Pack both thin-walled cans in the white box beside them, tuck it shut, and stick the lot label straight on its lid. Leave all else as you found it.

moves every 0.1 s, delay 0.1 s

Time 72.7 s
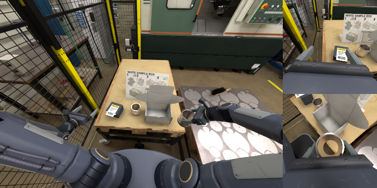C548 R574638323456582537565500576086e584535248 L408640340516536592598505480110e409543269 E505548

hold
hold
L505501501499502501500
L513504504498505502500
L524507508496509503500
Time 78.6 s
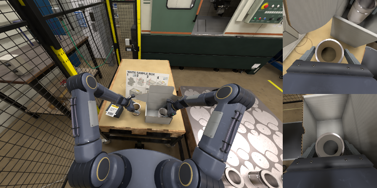C548 R546683354443582506510500600093e592571306 L491683369557580519532500405091e437569324 E505548

L499499499500500500493
hold
L500499499500500500493
hold
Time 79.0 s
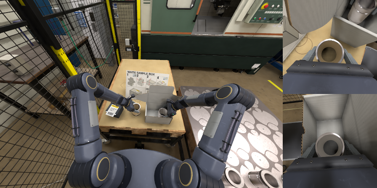C548 R546683354443582505510500600093e592571306 L491683369557580519532500405085e437568324 E505548

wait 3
R500494499 L500490496
R501487499 L499479491
R503476498 L500467484501501499500
R506468497 L499459479501502499500
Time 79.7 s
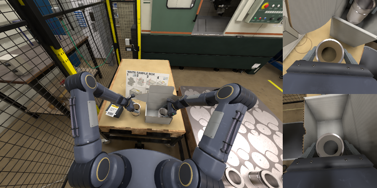C548 R546679354443582505510500600093e591567303 L491679366556580519532500405085e437562319 E505548

R507462497500499500500 L503454478501505499500
R509461496500499500492e501479479 L508451481501507499500
R517460494502497500500e505480475 L513452483500509499500
R526461491504496501500 L517455486500511500500
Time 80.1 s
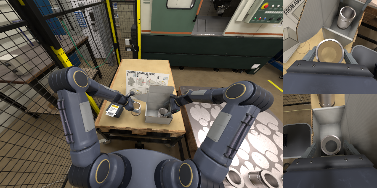C548 R550664353443582505509500600093e592557294 L493662358558580515525500403085e440549307 E505548

R532461489505495501500 L525462489501514500500
R534460489505494500500 L533469492501516499500
R533463492505494500500 L539478494501516499500
R533466497505493500500 L544483497501515499500
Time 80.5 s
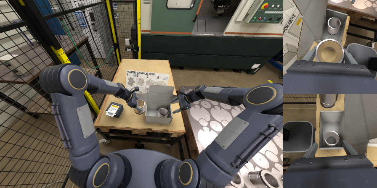C548 R563648349443582507501492600085e594550282 L504649354560580502505499400085e447545303 E505548

R531474504506492500500 L546491501501511499500
R530480513507491500500 L544498504500506499500
R527488524509490500500 L535501504
R525495532510489500500 L524500504
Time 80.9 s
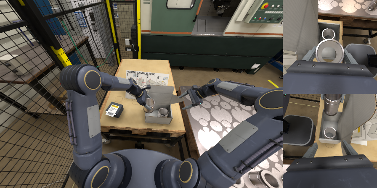C548 R576638352442581508490483598085e597552282 L523647354560580494491500400085e457549308 E505548

R524500540511488500500 L511499503501500500500
R522504544511488500500 L502497501
R519506546511488500500
R514507544510489500500 L498495499500500499500
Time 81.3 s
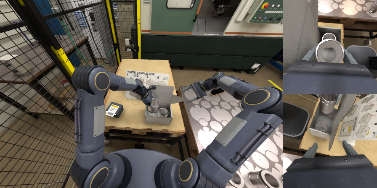C548 R587638369440579510473468591085e601566295 L527648355559580495491500400085e459550308 E505548

R503508539509491500500
R493508530507493500500
R492505517
hold
